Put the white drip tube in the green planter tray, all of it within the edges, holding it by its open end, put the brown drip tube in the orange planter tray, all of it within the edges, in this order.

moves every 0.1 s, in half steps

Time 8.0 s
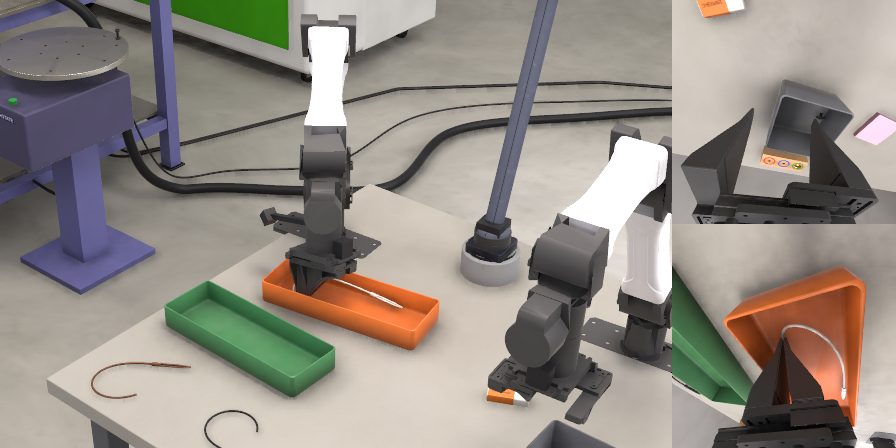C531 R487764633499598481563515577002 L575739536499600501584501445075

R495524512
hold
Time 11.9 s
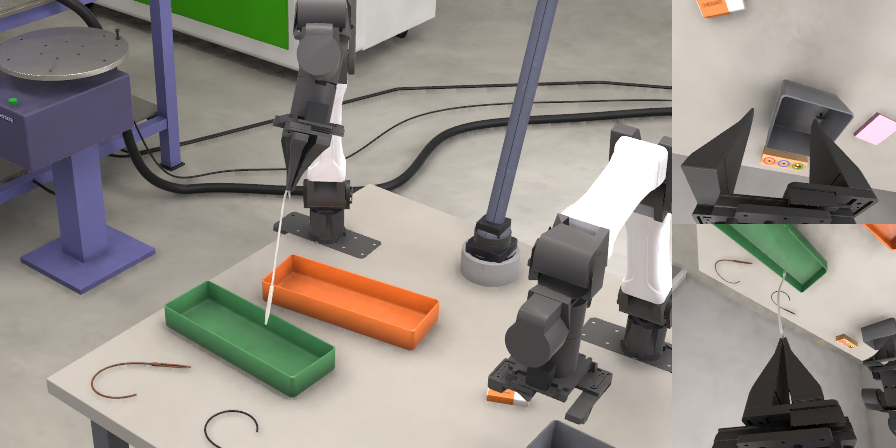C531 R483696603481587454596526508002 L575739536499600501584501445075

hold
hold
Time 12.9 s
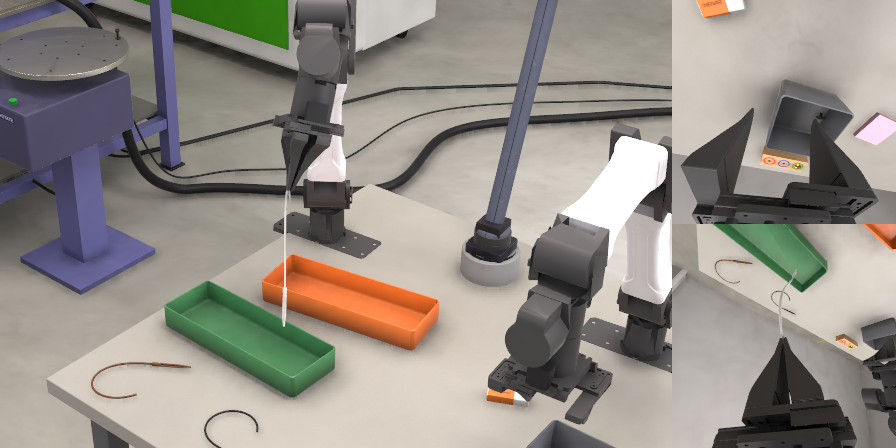C531 R483696603481587454596526508002 L575739536499600501584501445075

R504506472493502500500
R513516460491502501500
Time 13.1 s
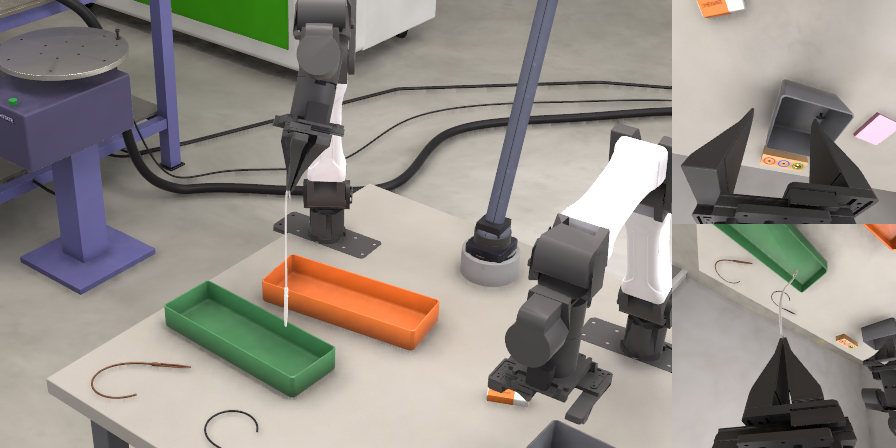C531 R483696603481587454596526508002 L575739536499600501584501445075

R520530451487500501500
R522550447487498501500
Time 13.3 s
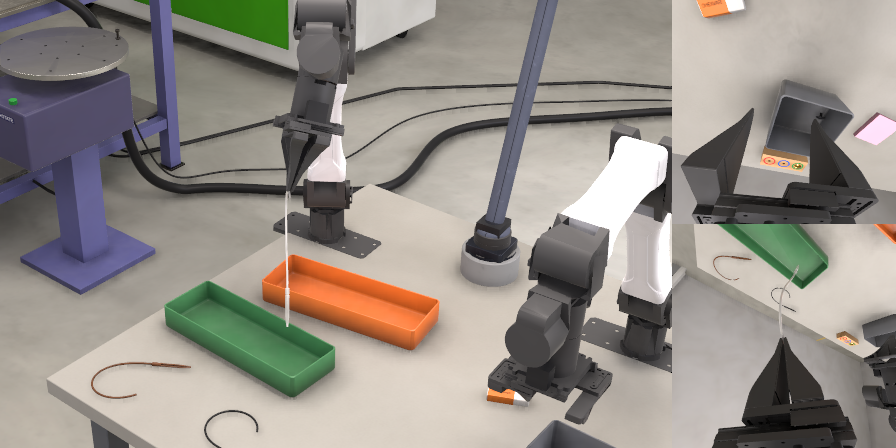C531 R484696601481585452596526507002 L575739536499600501584501445075

R507578461496494500500
R481592479502490499500
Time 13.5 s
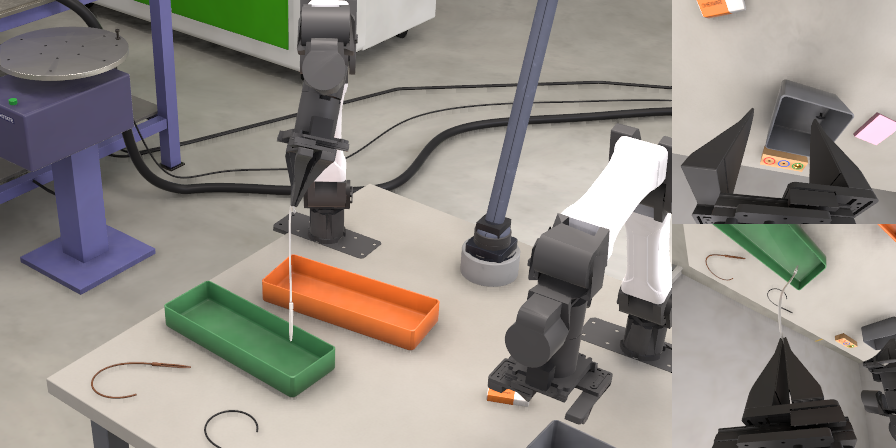C531 R486702599482586453596525509002 L575739536499600501584501445075

R443594498508490498500
R410598513517488497500
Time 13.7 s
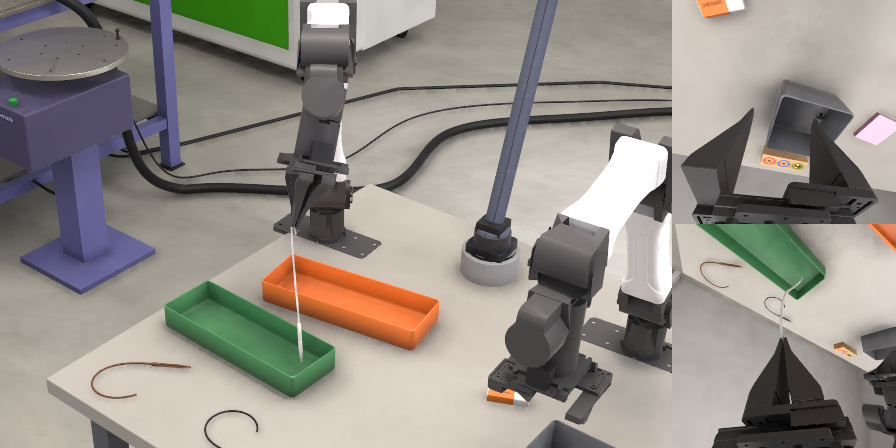C531 R484710599482588456596525511002 L575739536499600501584501445075

R380598521520490495500
R367602527523492496500
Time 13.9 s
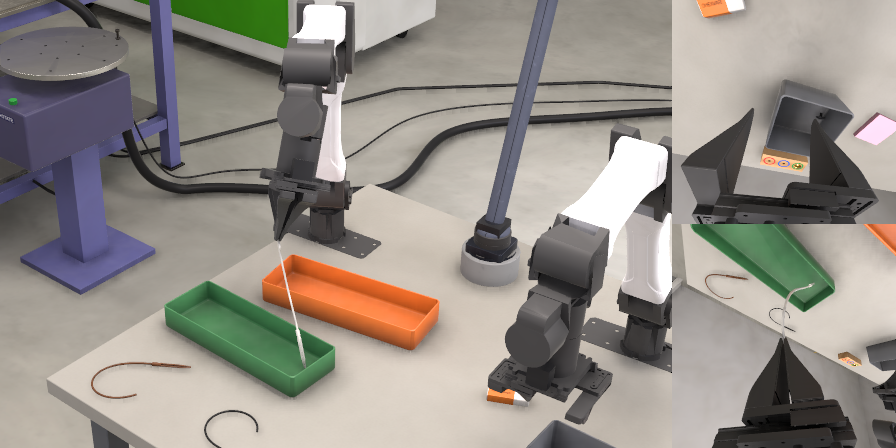C531 R477716601483590461597524511002 L575739536499600501584501445075

R370612527523492496500
R377630528526492496500
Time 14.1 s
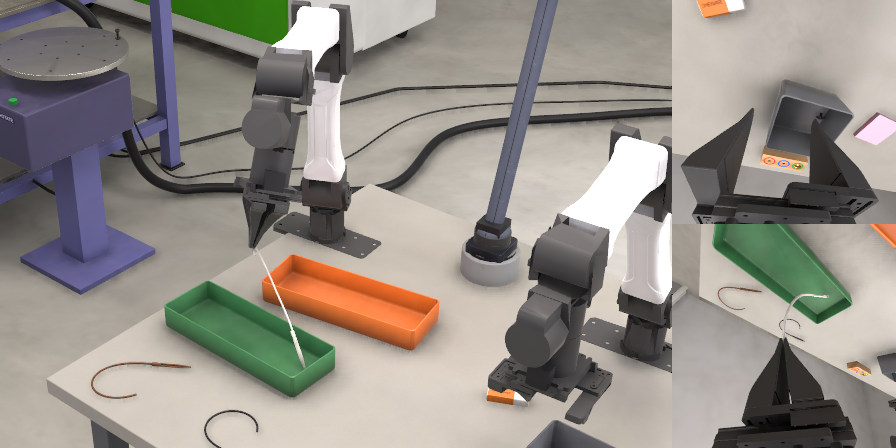C531 R468721603483592465597523512002 L575739536499600501584501445075

R390648530527492495500
R403658532527494495500
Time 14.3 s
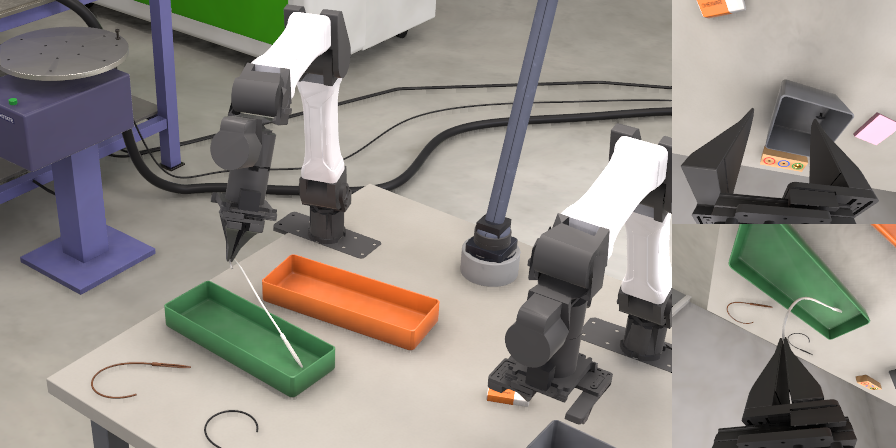C531 R460730606483594472597521513002 L575739536499600501584501445075

R418656530524496498500
R432650526519498501500
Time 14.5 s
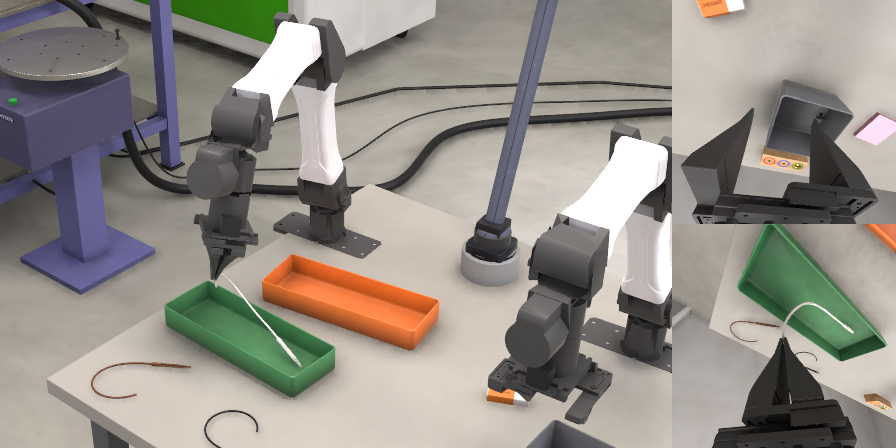C531 R454740609485597479597518514002 L575739536499600501584501445075

R450638518513498499500
R468622512507498500500
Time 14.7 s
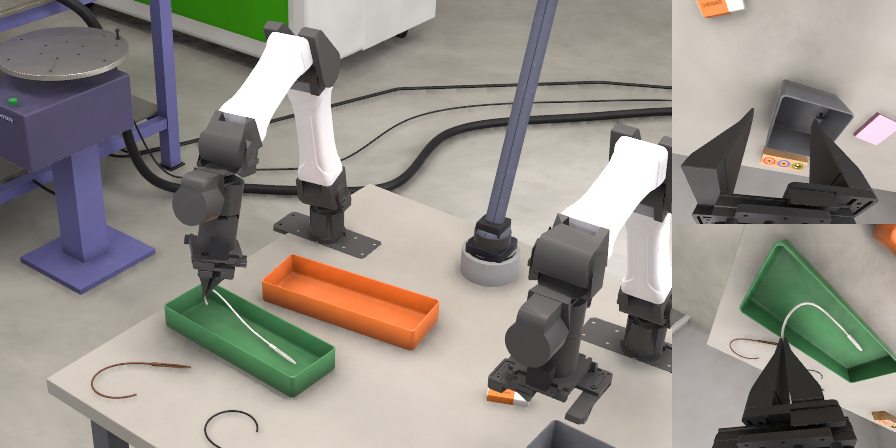C531 R450749612486598484598517514002 L575739536499600501584501445075

R479604508505498501500
R490586506503498501500
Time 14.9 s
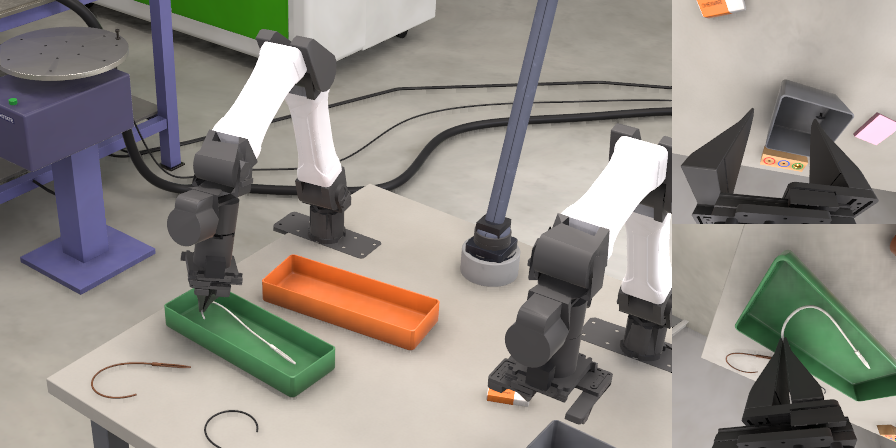C531 R449756613486598486598516515002 L575739536499600501584501445075

R495566507504500500500
R496548509504500500500
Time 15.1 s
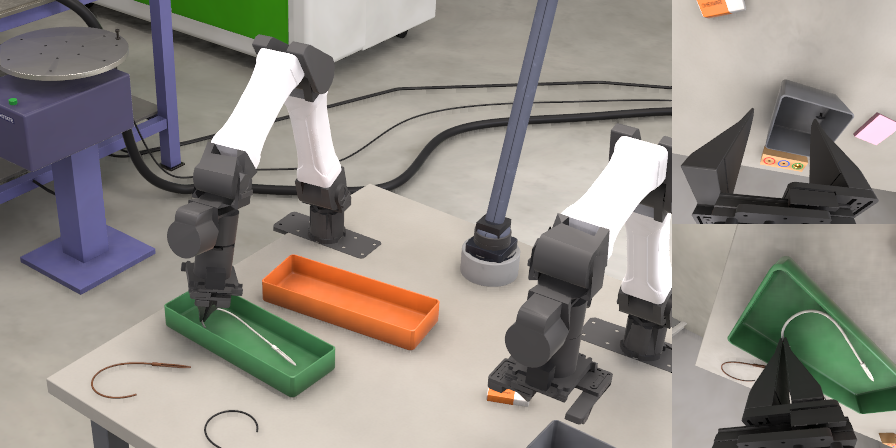C531 R449761613487598487598515515002 L575739536499600501584501445075

R496534509
hold
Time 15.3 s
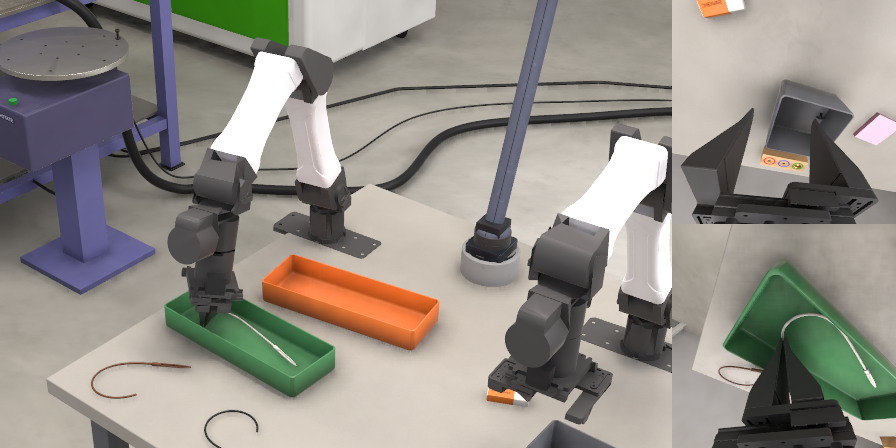C531 R449763613487598487598515515002 L575739536499600501584501445075

R497520506
hold
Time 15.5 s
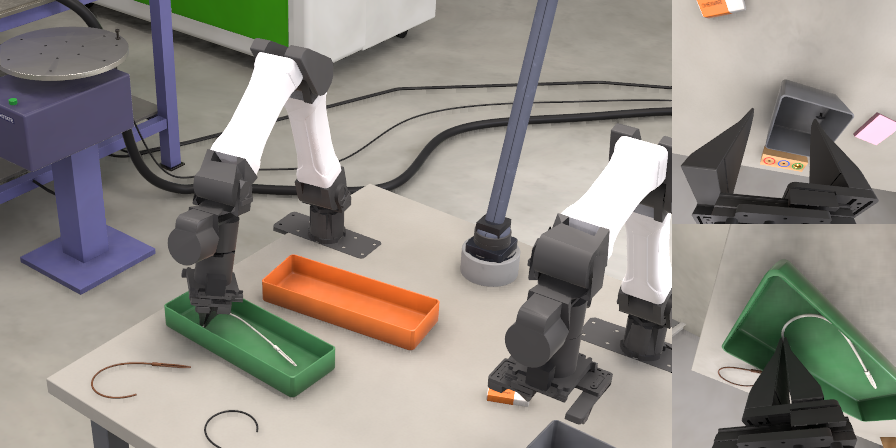C531 R449763613487598487598515515002 L575739536499600501584501445075

hold
hold
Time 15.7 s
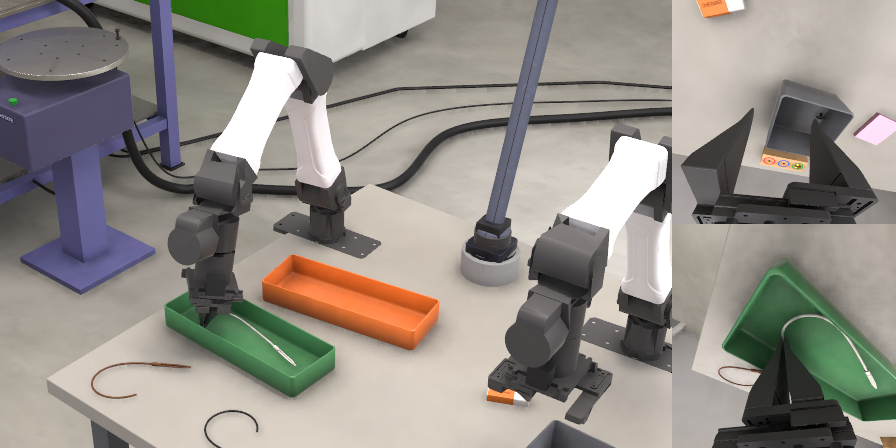C531 R449763613486598487598516515002 L575739536499600501584501445075

hold
hold
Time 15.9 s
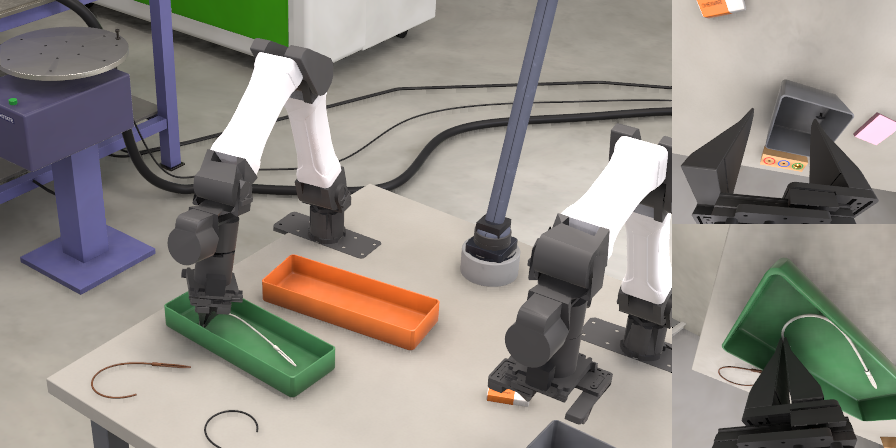C531 R449763613486598487598516515002 L575739536499600501584501445075

hold
hold
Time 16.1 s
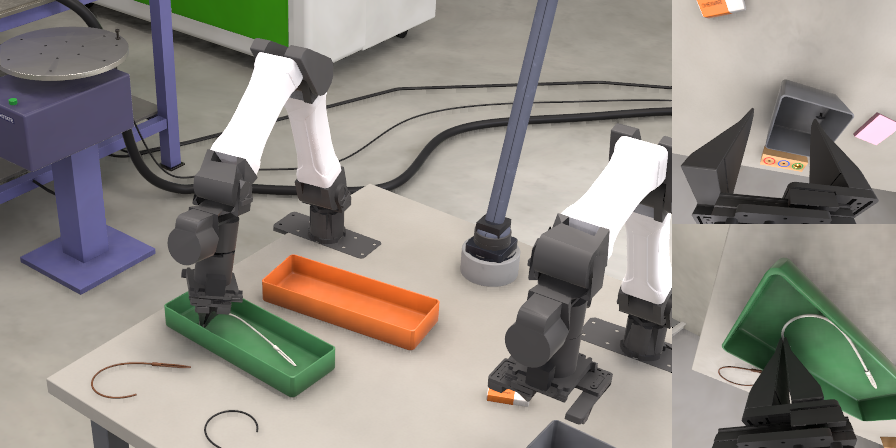C531 R449763613486598486598516515002 L575739536499600501584501445075

hold
hold
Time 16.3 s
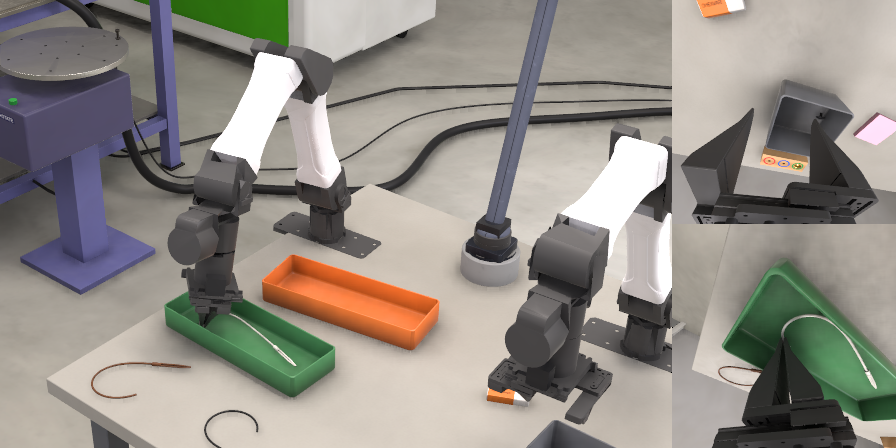C531 R449763613486598487598516515002 L575739536499600501584501445075

hold
hold
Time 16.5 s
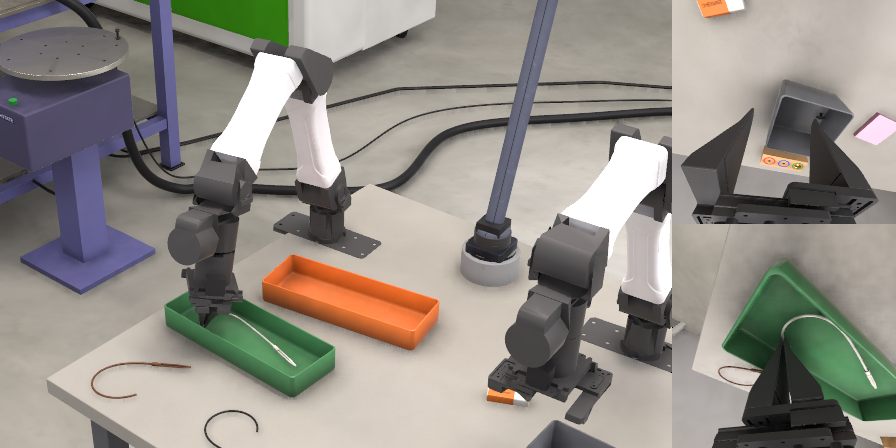C531 R449763613486598487598516515002 L575739536499600501584501445075

hold
hold
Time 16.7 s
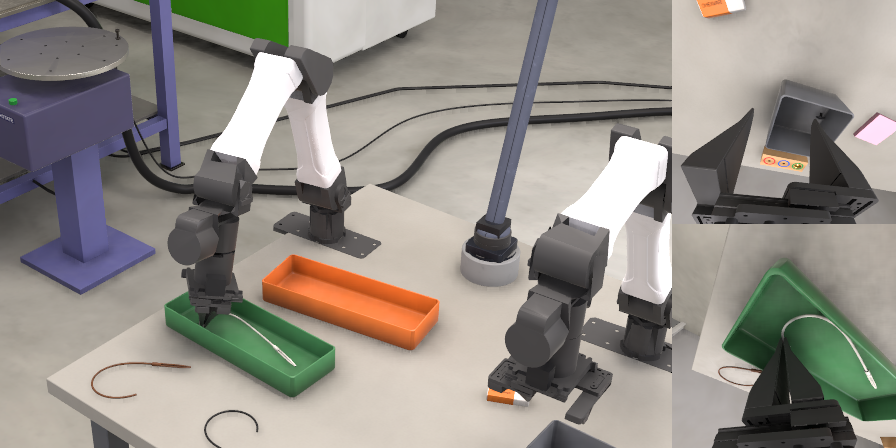C531 R449763613486598487598516515002 L575739536499600501584501445075

R498518508504500500512
hold
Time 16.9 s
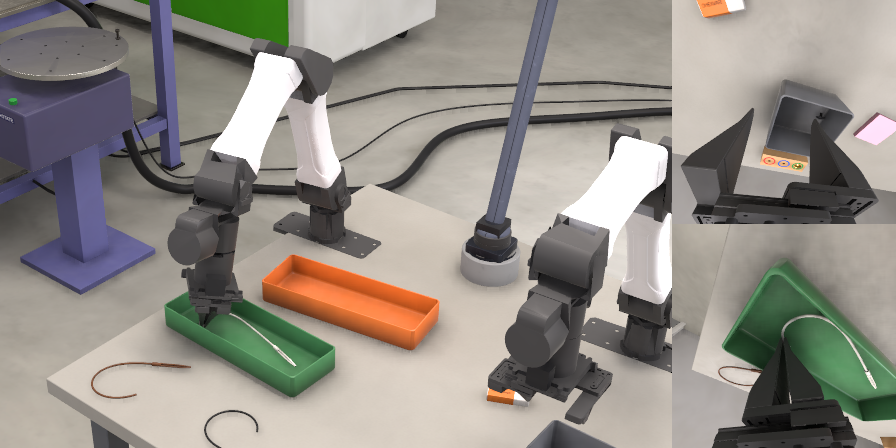C531 R449763613486598487598516515004 L575739536499600501584501445075

hold
hold
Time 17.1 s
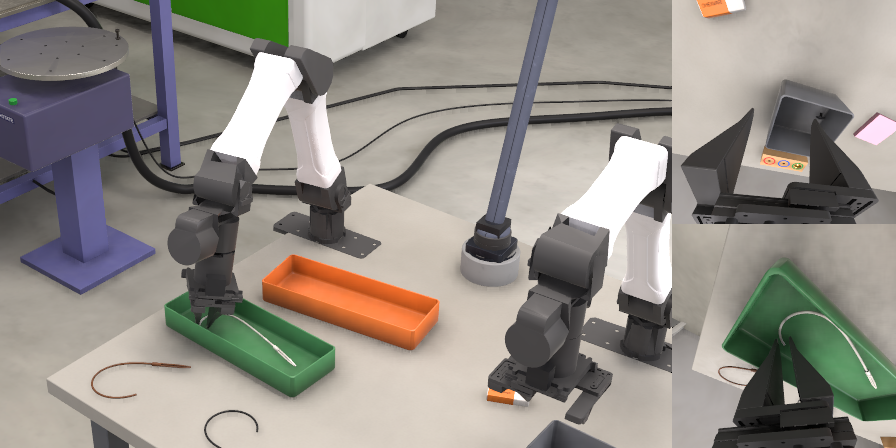C531 R449763613486598486598516515014 L575739536499600501584501445075

R499516510
R499498514506498499500
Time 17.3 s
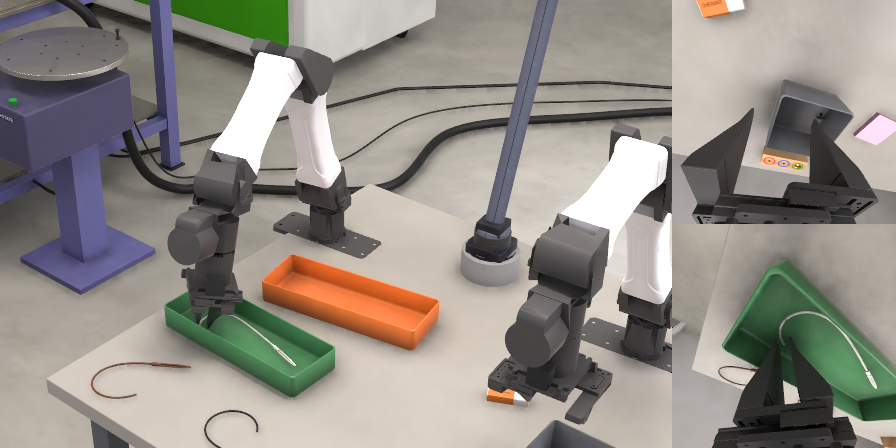C531 R449763613486598486598516515014 L575739536499600501584501445075

R500470521509496499500
R505440520513482499500
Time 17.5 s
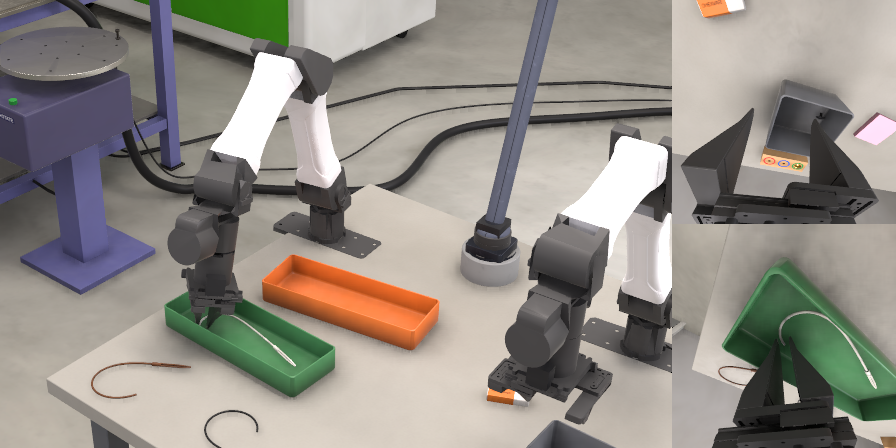C531 R449763613486598487598516515014 L575739536499600501584501445075

R509414516517464497500
R504400491521436497500
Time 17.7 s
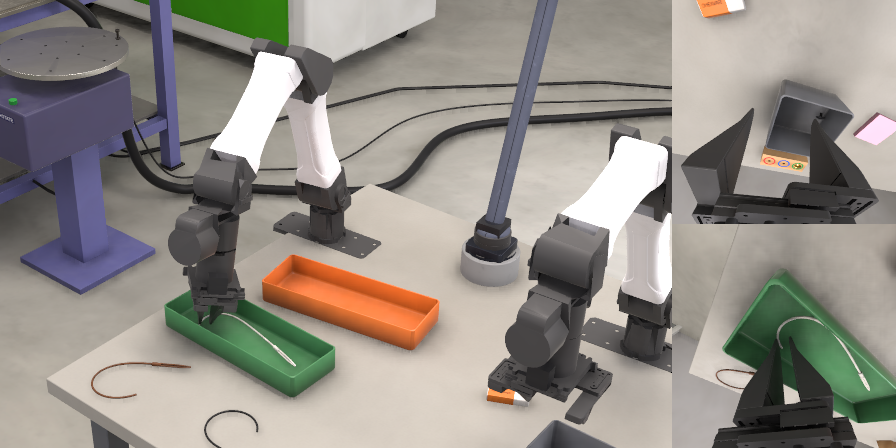C531 R450761615489599491597513519014 L575739536499600501584501445075

R496404465522406494500
R492426442525380492500
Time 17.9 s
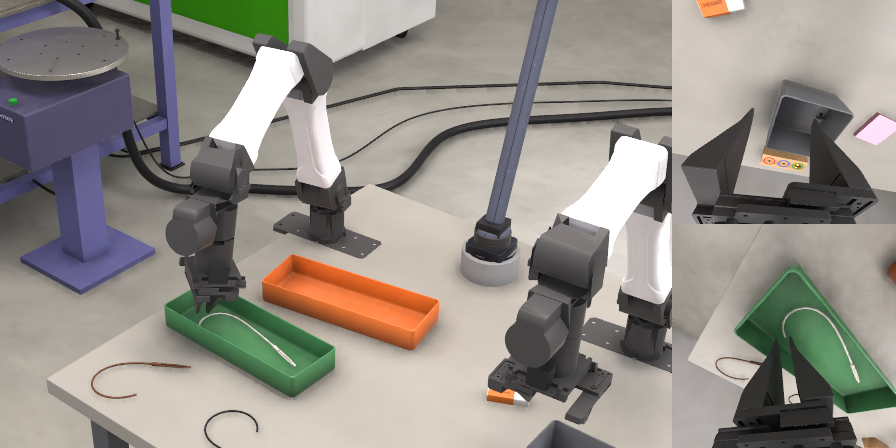C531 R449754613489599491594513531014 L575739536499600501584501445075

R489458425531362489508
R485498419535352484500
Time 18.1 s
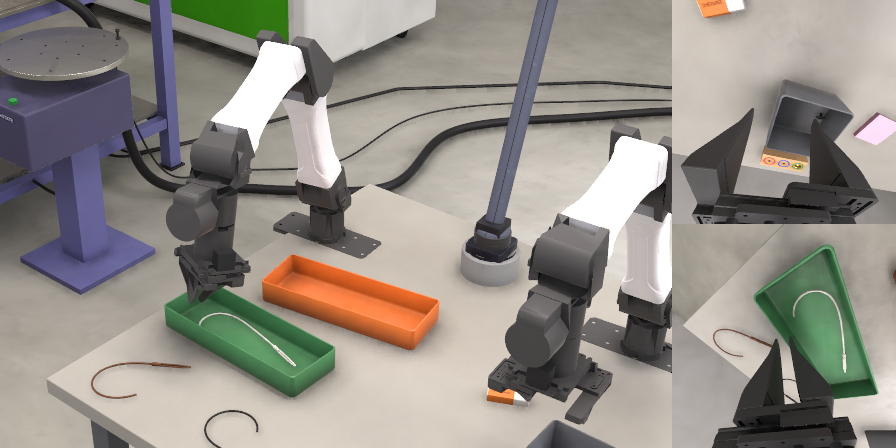C531 R448747607490599491584513553019 L575739536499600501584501445075

R484528417536350481500
R479538424531358482500
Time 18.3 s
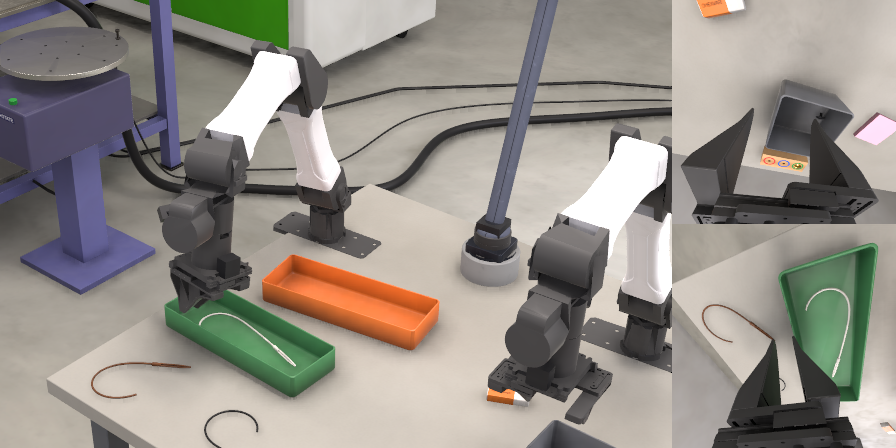C531 R446748601494600496565507575022 L575739536499600501584501445075

R474538432524372481500
R475532445518398483500
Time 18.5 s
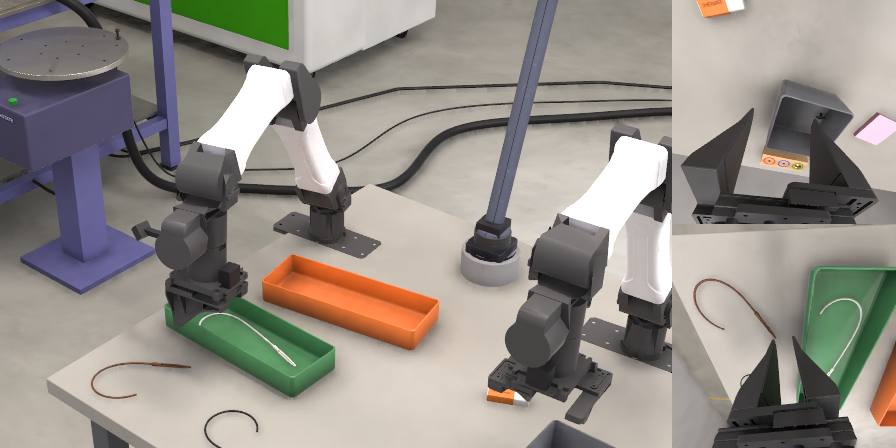C531 R444750596497600501543501590022 L575739536499600501584501445075

R476526459511426487500
R482522473
